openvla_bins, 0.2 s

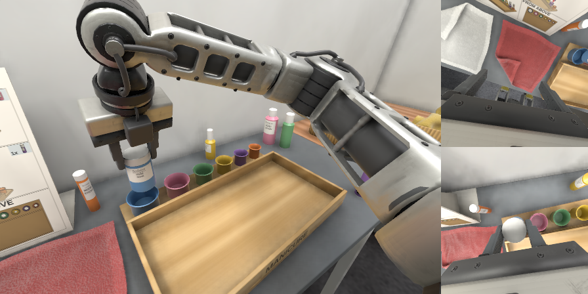R -150 17 352, -21 65 73, 80 -31 51, 45. L -287 69 128, 0 86 52, 77 -33 55, 110. Base. Head -31 31. Camera 325, 0 -86 -51

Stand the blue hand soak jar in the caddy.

127 133 123 128 128 128 99 128 128 128 128 128 128 255 128 128 128 128 128
